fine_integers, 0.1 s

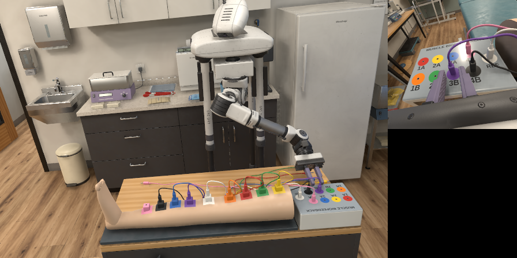R 836 239 965, 91 7 -41, 7 -100 0, 25. Base. Camera 1872 -174 1712, -91 -4 -42, 0 100 -9
83568,23927,96511,-26038,-880,-16798,2472,0,0,0

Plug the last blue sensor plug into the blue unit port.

80208,23841,99490,-26366,587,-15631,2472,-7,-3,0
